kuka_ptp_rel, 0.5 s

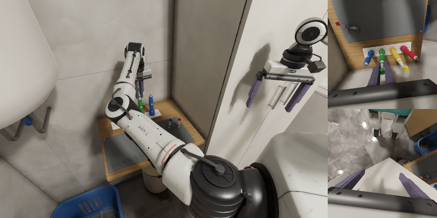R joints 122 8 -100 79 122 -92 68, 440 7 270, 0 0 -100, 0 100 0, 128. L joints 82 57 -58 54 66 -98 28, 553 574 162, 15 10 -98, -60 80 -1, 14. Torso joints 386. Base. Camera -83 301 631, 75 16 -64, 21 -98 0

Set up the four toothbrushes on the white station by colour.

R: PTP_REL {A1 0.05, A2 0.07, A3 0.02, A4 0.18, A5 0.00, A6 0.04, A7 0.10}
L: PTP_REL {A1 -1.43, A2 2.24, A3 0.74, A4 4.92, A5 1.10, A6 -0.92, A7 2.49}
L: GRIP(30.8)
